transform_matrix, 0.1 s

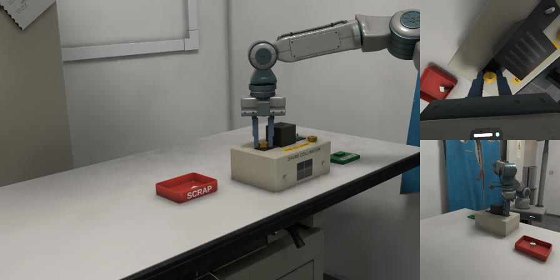R 639 84 111, 1 -1 -100, -80 -59 0, 25. Camera -75 1117 431, 64 -73 -24, -76 -65 -4
matrix: 0.594 -0.805 0.006 0.639 -0.804 -0.594 -0.008 0.084 0.010 0.000 -1.000 0.111; gripper: 0.025

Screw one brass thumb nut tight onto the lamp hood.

matrix: 0.476 -0.879 0.004 0.639 -0.879 -0.476 -0.009 0.084 0.010 0.000 -1.000 0.111; gripper: 0.015
